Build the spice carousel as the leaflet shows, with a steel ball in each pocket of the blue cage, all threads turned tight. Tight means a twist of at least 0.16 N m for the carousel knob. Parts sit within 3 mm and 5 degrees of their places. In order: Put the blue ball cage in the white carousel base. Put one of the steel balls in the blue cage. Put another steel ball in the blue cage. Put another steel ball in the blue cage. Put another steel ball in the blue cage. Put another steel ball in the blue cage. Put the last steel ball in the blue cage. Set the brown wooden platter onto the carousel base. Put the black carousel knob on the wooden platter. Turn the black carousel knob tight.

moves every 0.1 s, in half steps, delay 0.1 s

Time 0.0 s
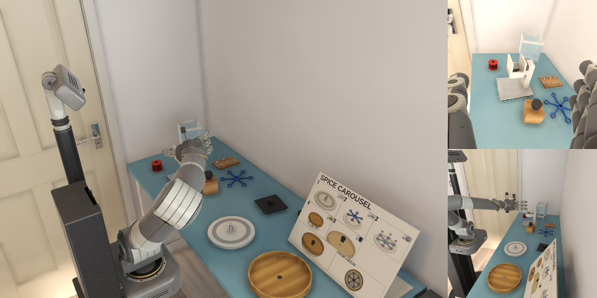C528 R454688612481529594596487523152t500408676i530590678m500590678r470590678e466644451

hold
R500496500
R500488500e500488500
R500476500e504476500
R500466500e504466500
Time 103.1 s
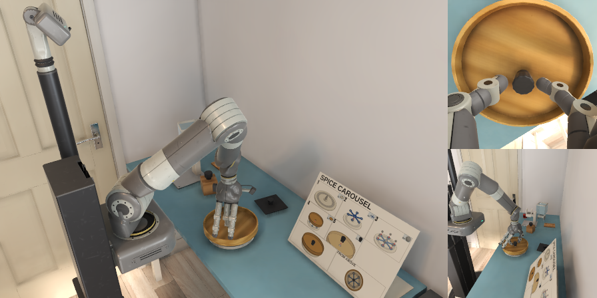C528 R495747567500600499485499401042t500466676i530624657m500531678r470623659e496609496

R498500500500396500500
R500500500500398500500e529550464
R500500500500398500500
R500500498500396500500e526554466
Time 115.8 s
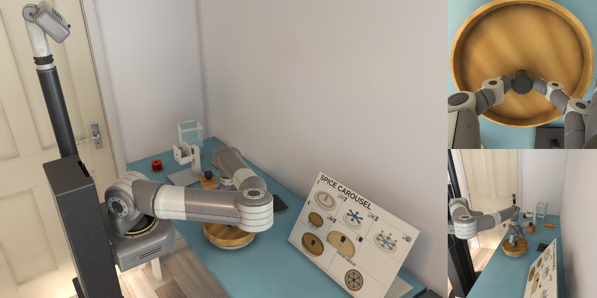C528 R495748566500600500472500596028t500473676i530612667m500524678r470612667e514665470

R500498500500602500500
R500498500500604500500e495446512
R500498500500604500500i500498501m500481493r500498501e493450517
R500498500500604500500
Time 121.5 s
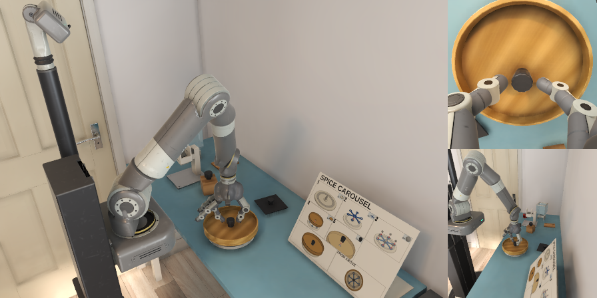C528 R494747566500600500400500499042t500466676i530625657m500532678r470625657e485597510

R502500500500400502500
R500500500500398500500
R498500500502398500500e533536459
R498500500502400500500
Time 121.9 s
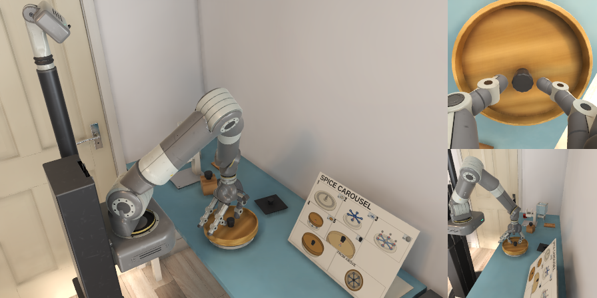C528 R495747566500600499430499428042t500466676i530625657m500532678r470625657e493604501

R500502500500398500500e533544459
R500502500500398500500
R500500500500400500500e529546462
R500500500500398500500
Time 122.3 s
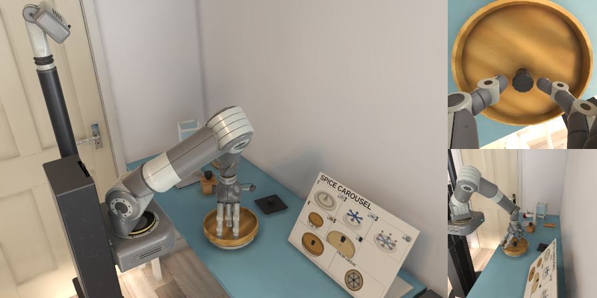C528 R495747566500600500501500400042t500466676i530625657m500532678r470625657e500614492

R500500500500398500500e526550466
R500500500500400500500
R498500500500398500500e522550470
R498500500500398500500
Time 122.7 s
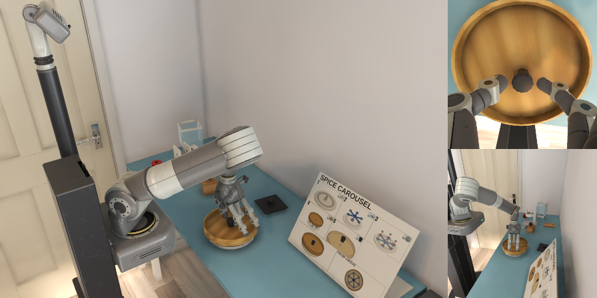C528 R495747566500600500571499430042t500466676i530625657m500532678r470625657e506625484

R500500500500398500500e518554473
R500500500500398500500
R500500500500400502500e514554477
R500500500500398500500
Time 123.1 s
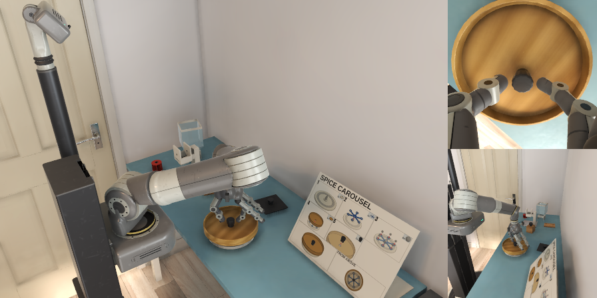C528 R494747566501600500600499502043t500466676i530625657m500532678r470625657e510636478

R500502500500398500500e512556479
R498500500500398500500
R500500500500400500500e509556483
R500500500500398500500
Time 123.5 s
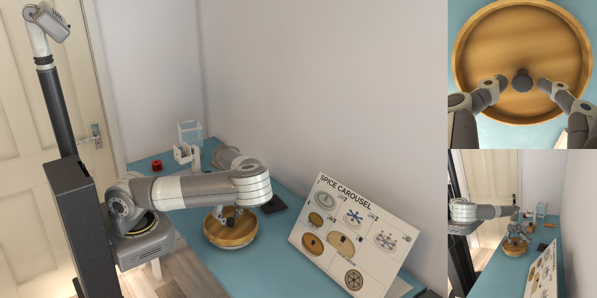C528 R494747567500600500570500572043t500466676i530625657m500532678r470625657e512648474

R500502500500402500500e505554490
R500500500500418500500
R500500500500440500500e502532496
R500500500500468498500
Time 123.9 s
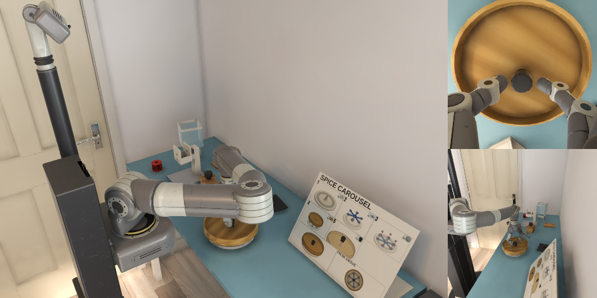C528 R495747567500600501509499600043t500466676i530625657m500532678r470625657e513660471

hold
hold
R500500500498500500500
hold
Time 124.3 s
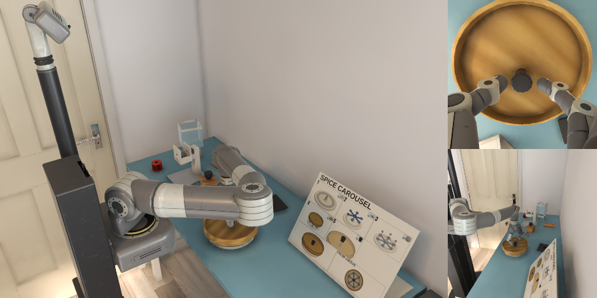C528 R494747567500600500500499600043t500466676i530625657m500532678r470625657e513662471

Rt500506500m500494500
R502504498
Rm500494500
Rt500506500m500494500
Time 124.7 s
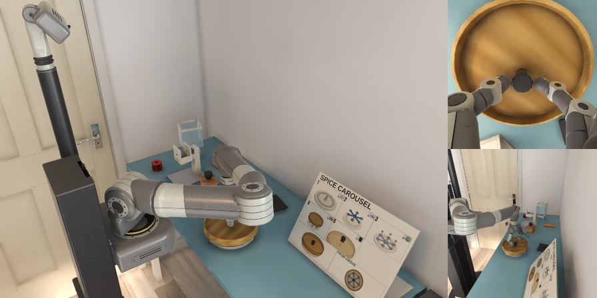C528 R495748566500600500500500600034t500470676i530625657m500527678r470625657e514661471

Rt500506500m500494500
Rt500503499m500496498
Rt500507498i500497502m500489496r500497502
Rt500511496i500493506m500482493r500493506
R500500502500512500500t500513495i500493506m500480492r500493506
R500500500502536500500t500514495i500492506m500479493r500492506e498486500
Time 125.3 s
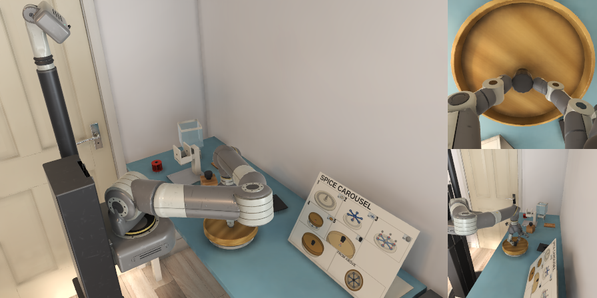C528 R495748566500600500501500600028t500473676i530621660m500525678r470621661e514662471

R500500500502560500500i500492506m500480493r500492506
R500498500500582500500i500492506r500492506e497456510
R500498502500596500500t500513496i500492505r500492505e497454510
R500498502500600500500i500492505r500492505
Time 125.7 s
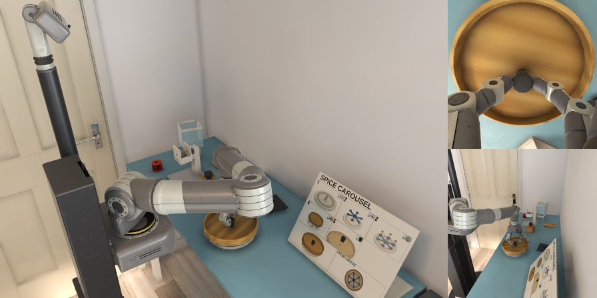C528 R495748566500600500550500586028t500473676i530612667m500524678r470612667e513655472

R500498502500600500500i500492505r500492505e493448515
R500498502500600500500i500492505r500492504
R500498502502600500500e489450515
R500498502500600500500
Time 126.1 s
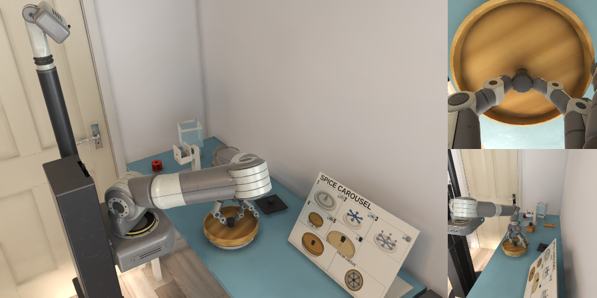C528 R495748566500600500596500527028t500473676i530602674m500524678r470601673e511644476

R500498502500600500500i500499500r500495502e488450521
R500498502500600500500
R502498502500600500500e484452523
R502498502500600500500i500498501r500498501
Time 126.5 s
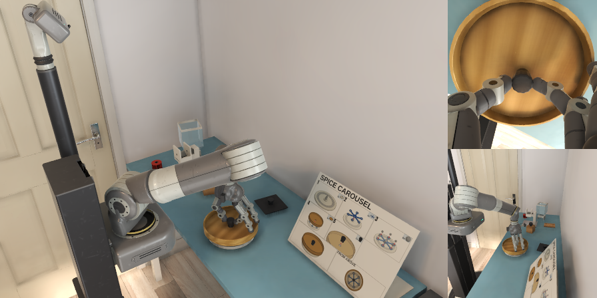C528 R495748566500600500588500453028t500473676i530599675m500524678r470596675e509632480

R502498502500600498500e482452523
R502498502500598498500i500496501
R502498502500600500500
R502498502500600500500e474452532
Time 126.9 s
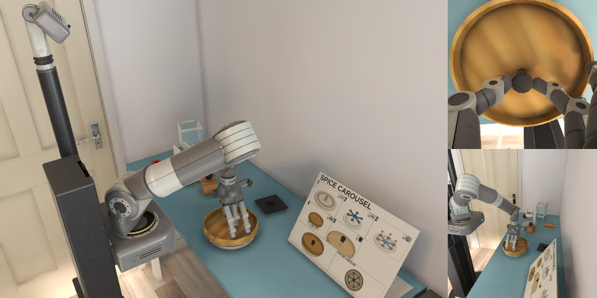C528 R494748566500600500531500405028t500473676i530596676m500524678r470595676e504622486

R502498500500600500500i500499501
R502498500500600500500e472458534
R502498500500598500500
R502498500500600500500e471460536
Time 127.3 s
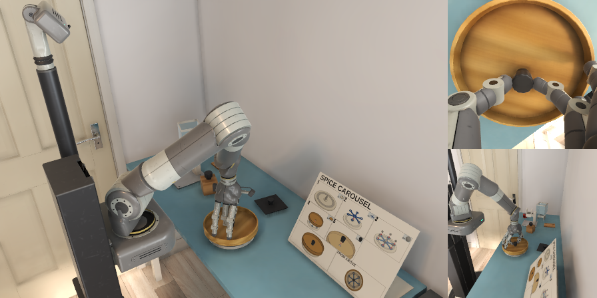C528 R494748566499600500456500410028t500474676i530595676m500525678r470595676e498612494

R502498500498590500500
R502498500498570500500
R502498500500546500500
R502498498500520500500
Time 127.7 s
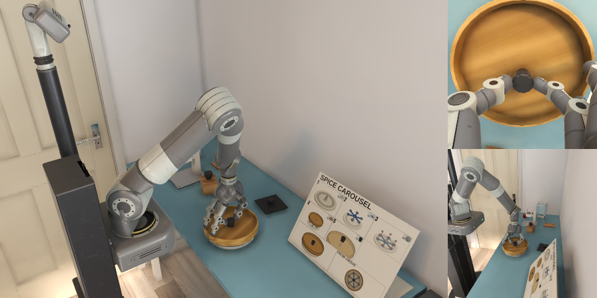C528 R495748567499600500412499452028t500474676i530595677m500525678r470595676e493604502

hold
hold
R502498498500516498500t500514495m500478492e496496502
R502498498500532498500m500477492
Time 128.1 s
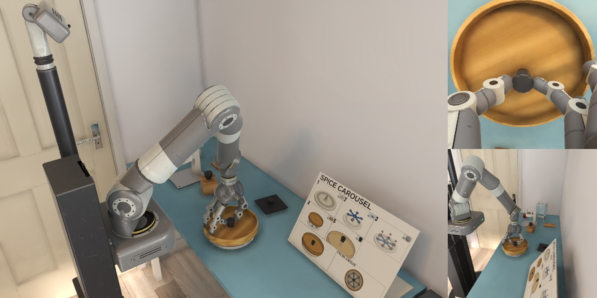C528 R495748567499600500409499458028t500474676i530595677m500525678r470595676e492603503

R502498498500538500500
R502498500500538500500
R502498498500538500500
R500498498500538500500
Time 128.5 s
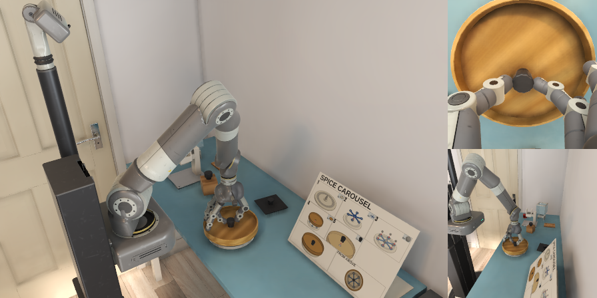C528 R495748567500600500401500486028t500474676i530595677m500525678r470595676e489601506

R500498500498538500500
R500498500498540500500
R500498498500540500500
R500498498500538500500
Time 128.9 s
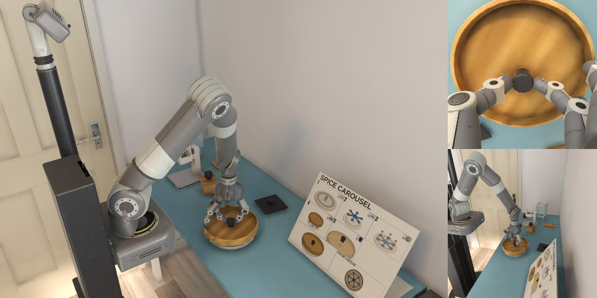C528 R495748567500600500401500517027t500474676i530595677m500525678r470595676e486598510

R500498500500540500500
R500498500500540500500
R500498498500540500500e489494509
R500498500500538500500
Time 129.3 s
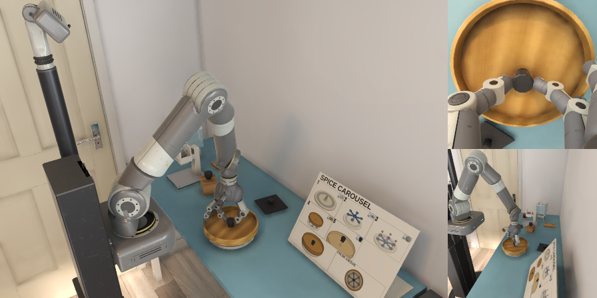C528 R495748567499600500411499545027t500474676i530595677m500524678r470595676e483596513

R500498500500524500500
hold
hold
hold
hold
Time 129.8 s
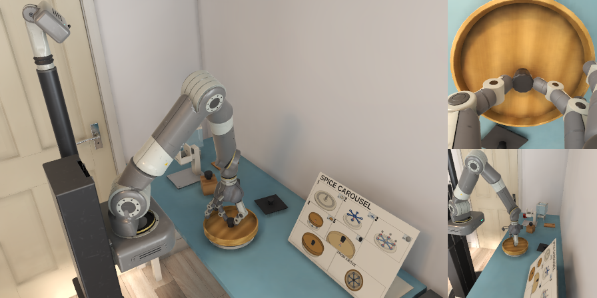C528 R495748566499600500417499556027t500474676i530595677m500524678r470595676e482596514

hold
hold
R500500500
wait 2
R500498500t500507498m500488497
Rt500499500m500499500
Rt500498500m500501500
R500496500t500497500m500503500
R500490498502502498500t500497500m500503500
R498482498504500494500t500493499i500509496m500508499r500509496
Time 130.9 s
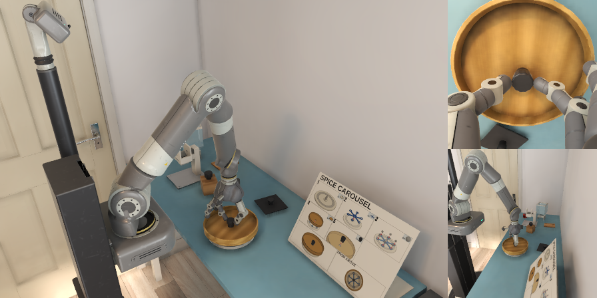C528 R495747567500600501418499557033t500471676i530595677m500527679r470595676e482596514

R498466498509500489500t500485500i500517491m500514499r500519490
R498452498515500485500t500485500i500521487m500515499r500523486
R498440496517500481500i500518487m500510500r500519487
R496434496518498479500i500514489r500511491
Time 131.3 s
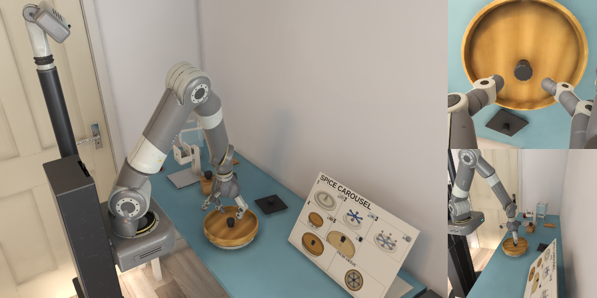C528 R495739566509599509418502557059t500459676i530612667m500541678r470614666e472588511

R496436498519498481500i500509492r500507494
R498446498517498483500i500506495r500504496
R502464498511500487500
R500480500506500494500r500502498
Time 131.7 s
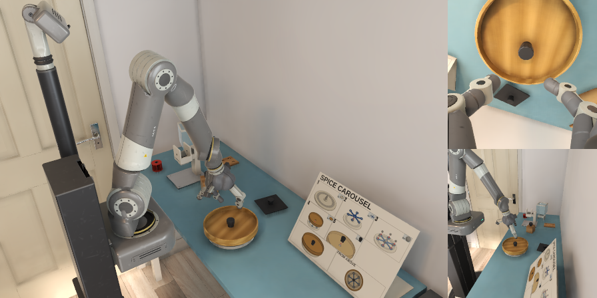C528 R494726566523595522418507557065t500455676i530623658m500543678r470623658e450578507

R500490500
hold
hold
hold
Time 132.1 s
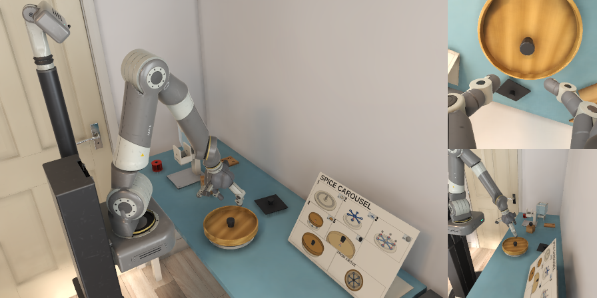C528 R494724566525594523418508557065t500455676i530625657m500543678r470624657e445576506

hold
hold
hold
hold
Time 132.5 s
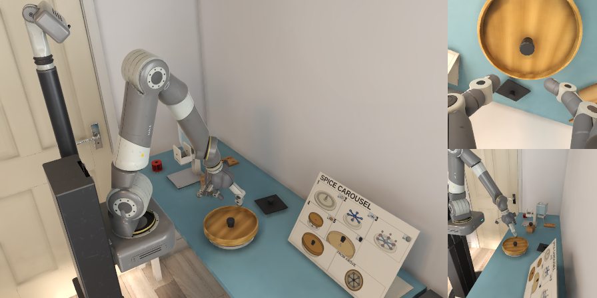C528 R494724566525594523418508557065t500455676i530625657m500543678r470624657e446576506

hold
hold
hold
hold
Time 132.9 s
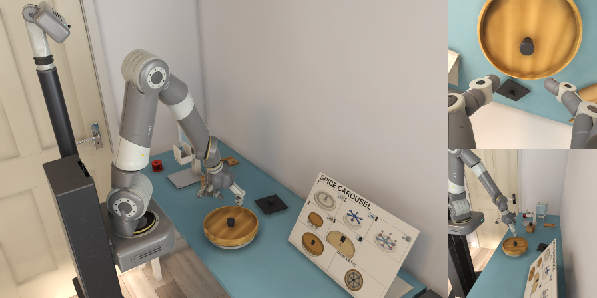C528 R494724566525594523418508557065t500455676i530625657m500543678r470624657e446576506

done
